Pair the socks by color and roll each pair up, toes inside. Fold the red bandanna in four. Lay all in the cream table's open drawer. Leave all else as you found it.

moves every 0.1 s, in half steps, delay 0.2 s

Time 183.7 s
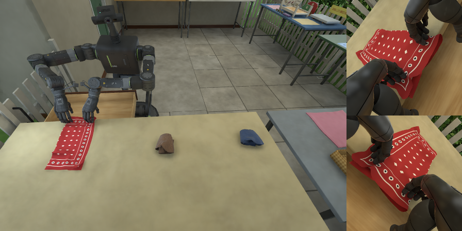C546 R338689428498600503530503405066t515506624i521587625m504587625r487588622l473590609e274638504 L373689430502600502542497591066t515494625i521412625m505413625r488412622l472410609e461644463

Lm499499501
Rm500502500
Li500501500
R501502503498500499500 L501502503499500502500
R501506509485500494500m500502501 L503506510486500507500
R500512517471500491500 L505512519473500513500m500498501e526516504
R499514519466500489500 L503514525466500515500e530522505
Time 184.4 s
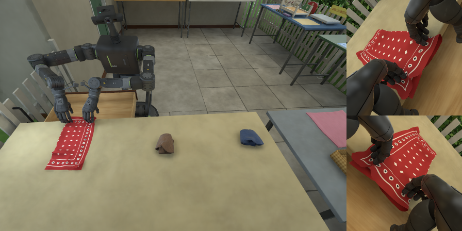C546 R338690428500600499530499405066t515506624i521587625m504587625r487588622l473590609e273639506 L373690430499600498542502591066t515494625i521413626m504413625r487412622l472410609e463645464

R500512517464500488500 L501512524466500516500m501500500e524528505
R499508513463500490500m500499500 L501508520466502516500
R501504509463500490500m500498500 L502504516466502516500
R504500506462500487500 L499502514466500516500m500501500
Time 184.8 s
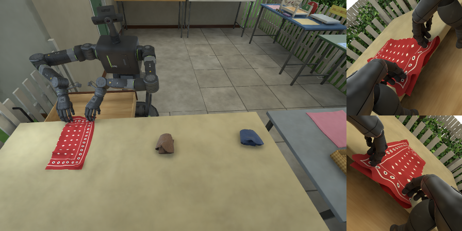C546 R338692430508596473528472408067t515506624i521587625m504590626r487588622l473590609e268644517 L373692433489596474540529587067t515494625i521413626m504411626r488412622l472410609e468651465

R505502504462498487500 L494504510465500518500
R507508503463498490500m500499499 L486508503466500516500
R513512501463500490500 L479510498466500516500e484540509
R513512499463500490500 L474512496466500516500e477540508
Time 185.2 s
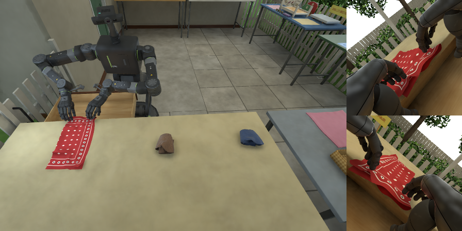C546 R339693430516584449525446420066t515506624i521587625m504588626r487588622l473590609e266651524 L371693434478584451535554576066t515494625i521413626m504412626r487412622l472410609e469659467

R512510496463500490500e508544507 L477512493466500516500e478542511
R511506489468500489500 L486508486471500514500e487534510
R509502478471500491500 L496502477473500513500e496522509
R505500470477500493500 L504500469478502511500e502514507
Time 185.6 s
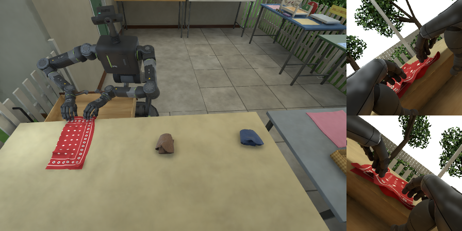C546 R341695428522568430520426435066t515506624i521587625m504587625r487588622l473590609e267660526 L366695431470568433528574561066t515494625i521413626m504412626r488412622l472410609e466667469

R504498469481500494500 L507500471482502508500e505510504
R503498482488500497500 L507498481490500504500
hold
L502496501499500502500
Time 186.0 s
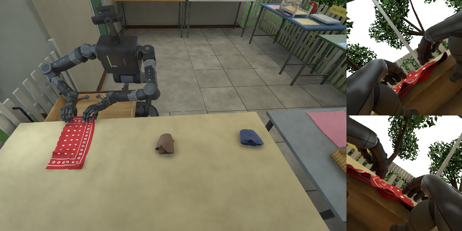C546 R342695422525557421517418446066t515506624i521587625m504587625r487588622l473590609e270666524 L366695425466557425524582551066t515494625i521413626m504412626r488412622l472410609e466670470

hold
Ri500499500 Lt500501500l500499500
R501496503t500505500i500495500m500495500r500495500l500496500 L503496503t500497500i500504500m500505500r500505500l500504500
R500494504 L503494503l500504500
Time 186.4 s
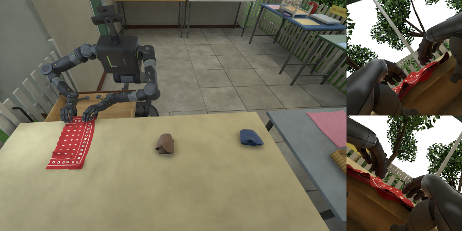C546 R342695422525556421517417446066t515506624i521587625m504587625r487588622l473590609e270666524 L366695425465556425524583551066t515494625i521413626m504412626r488412622l472410609e466670470

R500492506t500505500i500495500m500495500l500496500 L504492506i500504500m500505500r500505500l500502500
R500492506502500501500t500504500i500495500m500495500r500495500l500495500 L504490506501500498500t500497500i500505500m500505500r500505500l499498499
R500492506t500504500i500495500m500495500r500495500l500495500 L504490506503500499500t500497500i500505500m500505500r500505500l499497498
R500490506502500501500t500504500i500495500m500495500r500495500l500495500 L504490506t500497500i500505500m500506500r500505500l499495498
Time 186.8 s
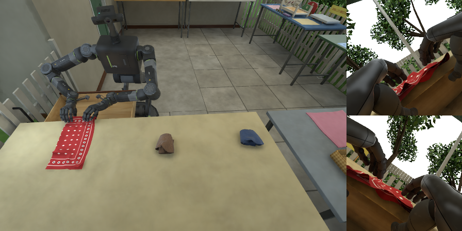C546 R342694423525557421517418446054t515512624i521581625m504581625r487582622l473584609e270666524 L367694426466557425524582551057t515491625i521418626m504418626r488418622l473417611e467669470

R502490507t500504500i500495500m500495500r500495500l500495500 L504492506t500497500i500505500m500506500r500505500l499492498
R502490507502500501500t500504500i500495500m500495500r500494500l500495500 L504492506t500496500i500505500m500506500r500505500
R500492506t500504500i500495500m500496500r500494500l500495500 L503492508503500499500t500496500i500506500m500506500r500505500
R500492506t500504500i500495500m500496500r500494500l500495500 L502492507t500495500i500506500m500506500r500505500
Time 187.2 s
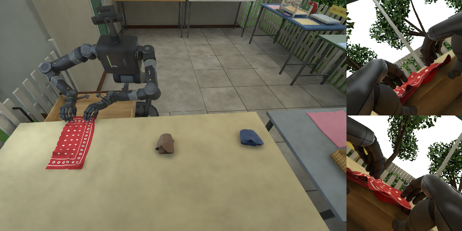C546 R342693424524558422517419445043t515517624i521574625m504575625r487575622l473577609e269664525 L367692426466557426524582552046t515487625i521425626m504426626r488425622l473412609e467669470

R500490506502500501500t500504500i500495500m500496500r500494500l500495500 L502492505t500495500i500506500m500506500r500505500
R500490506t500504500i500495500m500496500r500494500l500495500 L504492506t500495500i500506500m500506500r500505500
R502492507t499505500i500495500m500496500r500494500l500495500 L504492506501500498500t500495500i500506500m500506500r500505500
R502492507t499505500i500495500m500496500r500494500l500495500 L503492508503500499500t500495500i500506500m500506500r500506500
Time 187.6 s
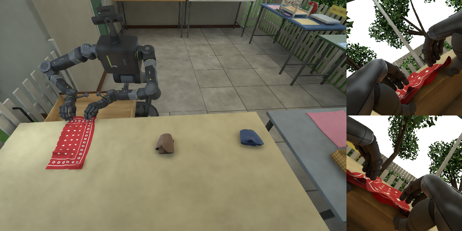C546 R341691425524559423517419444032t516521624i521568625m504570625r487568622l473571609e268663526 L367691427466558426525581553033t515481625i521433626m504433626r488431622l472410609e468668469

R500492506502500501500t500505500i500495500m500496500r500494500l500495500 L503492508t499495500i500506500m500506500r500505500
R500492506t500505500i500495500m500496500r500494500l500495500 L504492506t499494500i500506500m500506500r500506500
R502492507t500505500i500495500m500496500r500494500l500495500 L504490506t500494500i500506500m500506500r500506500
R500490506501500503500t500505500i500495500m500496500r500494500l500495500 L504490506501500498500t500494499i500506499m500506499r500506500
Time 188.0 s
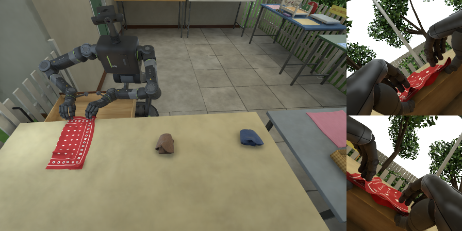C546 R341690426524560423518420443021t515527625i521562625m504565625r487560622l472564609e268661527 L368690429466560427525580554019t515475625i521440626m504441626r488438622l472410609e468667469

R500492504t500505500i500494500m500496500r500494499l500495500 Lt500494499i500507499m500506499r500506500
Rt500505500i500494500m500496500r500494499l500495500 Lt500495500i500506500m500506500r500506500
Rt500505500i500494500m500496500r500494500l500495500 L501498503m500505500r500506500
Rt500506500i500494499m500495500r500495500l500495500 Lt500497500i500505499m500505500r500506500
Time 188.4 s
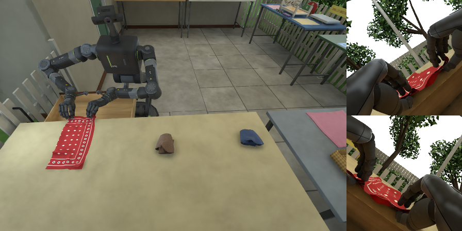C546 R341689427523560424518420442009t515533625i521555626m504560625r487552621l472558609e267660527 L368689429467560427526580554005t515468624i521447626m504449625r488445622l472410609e469667469

Rt500506500i500494499m500495500r500496500l500495500 Lt500495500i500505499r500506499
Rt500506500i500495499m500495500l500494500 Lt500495500
Rt500507500m500495500 Lt500494499
Rt500509499m500495500 Lt500496499m500502499
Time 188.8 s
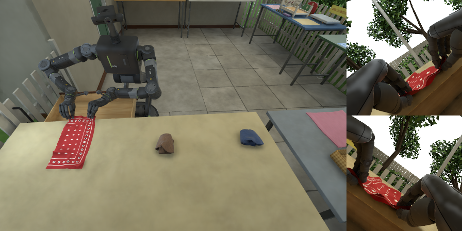C546 R341689427523560424518420442000t515538625i521551626m504554625r487547622l472551609e267661527 L368689429467560427526580554000t515466625i521452625m504452626r488452621l472410609e469667469

Rt500504499i500498500m500495500 Lt500492497i500504498m500503498
Rt501507498i499497499m500499499 Lt501491497m500504498
Rt501512496i499494498m500498498
Li499503499
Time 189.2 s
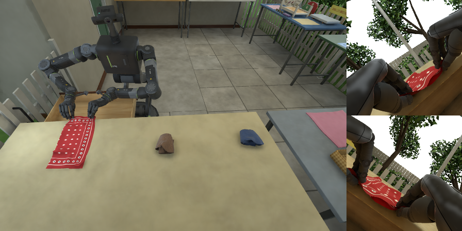C546 R341689427523560424518420442000t514538626i521550626m504552626r487547622l472549609e267661527 L368689429467560427526580554000t515466625i521453624m504452626r488453621l472410609e469667469

hold
hold
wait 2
R502476501508500501500 L502478501510500497500e499476491
R500456500517500505500 L503456499517500494500e501456486
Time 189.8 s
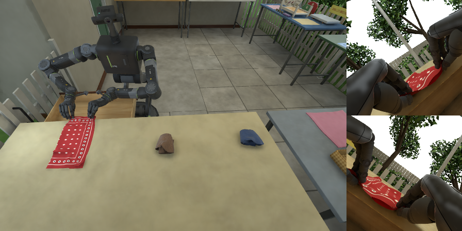C546 R341689427523561424518421442000t514539626i521550626m504552626r487547622l472549609e267661527 L368689429467561428526579555000t515466625i521452625m504452626r488453621l472410609e469667469

R500440500523500507500 L504440500521500491500e500444485
R501438503525500508500 L504438501524500488500e500440485
R501432503527500508500 L503432503527500487500e495434485
R499430502529500509500 L503430503527500487500e494430489
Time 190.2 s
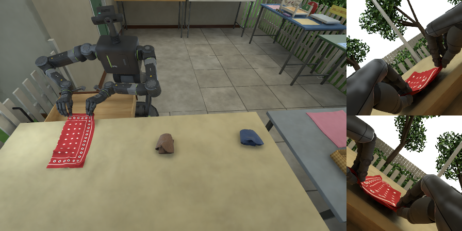C546 R340678427520573435522432430000t514539626i521550626m504552626r487547622l472549609e265651526 L369678429472574439531567567000t515466625i521452625m504452626r488453621l472410609e469656466

R499426502532500511500 L503424503529500488500e491426490
R499424502535500510500 L504424501529500486500e488426493
R502428501535500510500 L502428501532500485500e483430495
R504430501534500511500 L500430500532500485500e479432498
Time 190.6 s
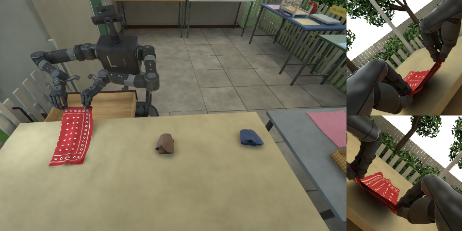C546 R339665427515586451525449418000t515540626i522550626m504552626r487547622l472549609e266640522 L369665430479586453536551578000t515465625i521452625m504452626r488453621l472410609e468641464

R504434501534500511500 L501432503532500485500
R504432501533500509500 L501434503532500485500
R504432500533500509500 L500434500532500485500
R504436500534500511500 L500436500531500487500
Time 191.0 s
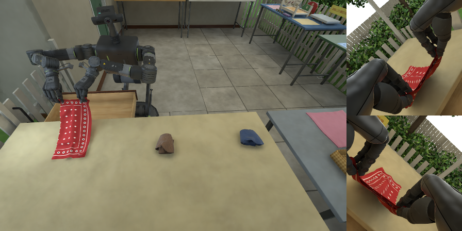C546 R339652428508596473528472408000t514540626i522550626m504552626r487547622l472549609e270631512 L369652431489596475540528587000t515465625i521452625m504452626r488453621l472410609e463628464

R506454502525500508500e527462464 L499452502523500490500
Re511480487
R501494503502500501500
hold
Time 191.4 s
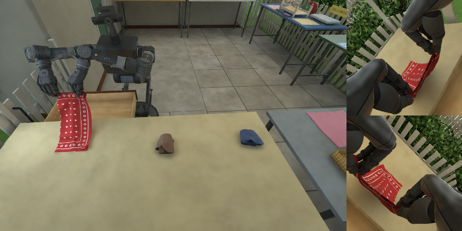C546 R340643428503599490529490405000t514540625i522550626m504552626r487547622l472549609e275624505 L369643431496600491542510590000t515465625i521452625m504452626r488453621l472410609e457621465

hold
hold
hold
hold
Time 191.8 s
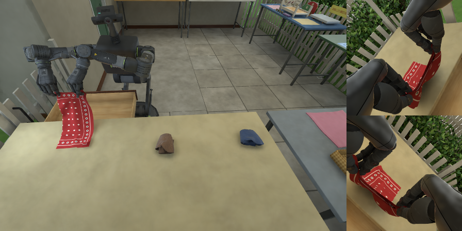C546 R340643428503599490530490405000t514540625i522550626m504552626r487547622l472549609e275624505 L369643431496599491542510590000t515465625i521452625m504452626r488453621l472410609e457621465

hold
hold
hold
hold
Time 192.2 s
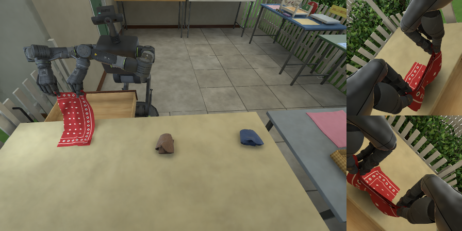C546 R340643428503599490530490405000t514540625i522550626m504552626r487547622l472549609e275624505 L369643431496599491542510590000t515465625i521452625m504452626r488453621l472410609e457621465

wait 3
R507510471 L510510470
R514524437498500499500 L516522438497500501500
R519534419 L522532418
R518532421497500501500 L518534421497500501500e503522497
R513536430496500500500 L515538429
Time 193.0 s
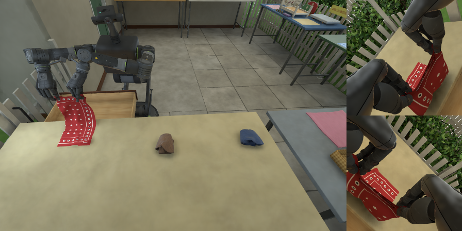C546 R342647417504599490530490405000t514540625i522550626m504552626r487547622l472549609e280625498 L371647420495599490542511590000t515465625i521452625m504452626r488453621l472410609e458625464

R508546436 L511546435495500502500
R507554440496500500500 L507554438
R507556440e524524473 L507558440
R505560448496500499500e523522475 L507560449
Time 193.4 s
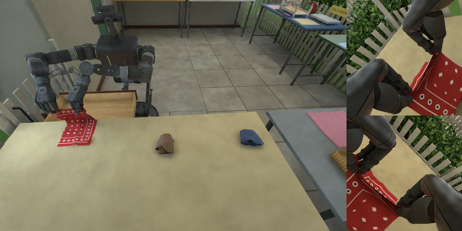C546 R344657403503599489530488405000t514540625i522550626m504552626r487547622l472549609e286629491 L373657406495599488542513590000t515465625i521452625m504452626r488453621l472410609e458631463

R505562461 L507562462
R504562467 L505562465
R504562467 L504564467
R504556469 L504556467
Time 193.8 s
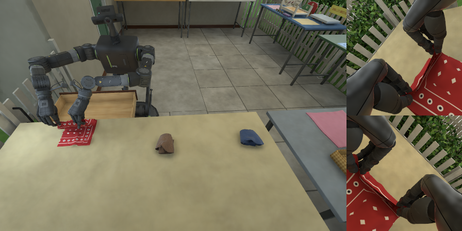C546 R345671393504599488530487405000t514540625i522550626m504552626r487547622l472549609e290634486 L374670396495599488542513590000t515465625i521452625m504452626r488453621l472410609e455638463

R505546472 L505548472
R503536475 L505536476e487514501
R504528478 L504530478
R504528480 L504528478
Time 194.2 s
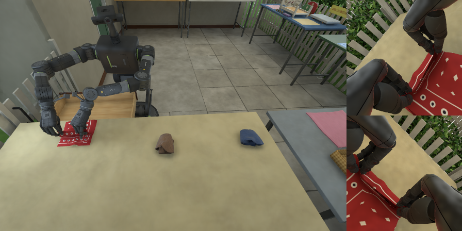C546 R345681387504599487530487405000t514540625i522550626m504552626r487547622l472549609e294640483 L375681389495599488542513590000t515465625i521452625m504452626r488453621l472410609e452643463

R504526480 L503526482
R503516488 L504516489
hold
hold
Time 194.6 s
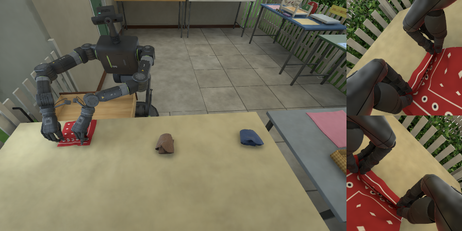C546 R346687382504599487530487405000t514540625i522550626m504552626r487547622l472549609e298643480 L375687385494599488542513590000t515465625i521452625m504452626r488453621l472410609e450646463

hold
hold
hold
hold
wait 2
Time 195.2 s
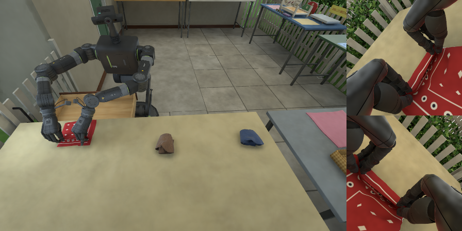C546 R346687382504599487530486405000t514540625i522550626m504552626r487547622l472549609e298643480 L375687385494599488541513590000t515465625i521452625m504452626r488453621l472410609e450646463

hold
Rt501510497r500501500l500501500 Lt501492498i500504498m500503498
Rt501503499i500501500m500503500r500507501l499506501 Lt500497499i500497501m500496500r499495501l500502501
Rt501492499i500512501m500512500r499516501l499515501 Lt500505500i500486502m500486500r499485501l501513501
Rt501485499i499517501m500512500r500518501l500522500 Lt500510500i500481502m501482500r499481502l502517500
Rt501484499i499517500m500513500r501512499l501516499 Li500482499m500487499r500485501l501513499
Rt500490500i500510499m500508500r501509499l501508499 Li500492498m500491500r500494499
Rl501502499 Li500494499m500495500r501495499l500502500
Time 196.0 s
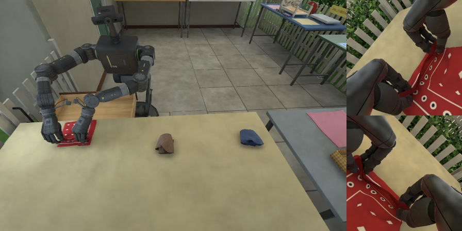C546 R346687382504599487530486405017t515530625i521563627m504563625r487563623l471567610e298643480 L375687385495599488541513590019t515472625i521439628m504437626r487437623l473424610e450646463

Lm500497500
Li500498500l500501500
Rt500501500l500501500
R502498501 L502498501497500501500
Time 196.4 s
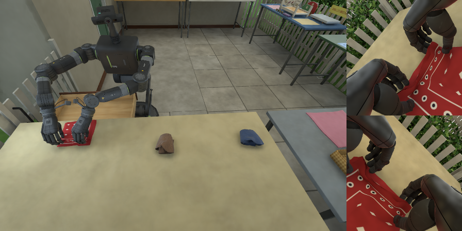C546 R346687382504599487530486405031t515524625i521569626m504569625r488570622l473571609e298643480 L375687385494599488542513590030t515475625i521431626m504431625r488430622l473428609e450646463

R503498493494500500500 L503498493494500504500
R504498484488500497500 L505500487490500504500
R503500482486500497500e505506498 L505500483487500506500
R502492484489500496500 L504492484489500506500
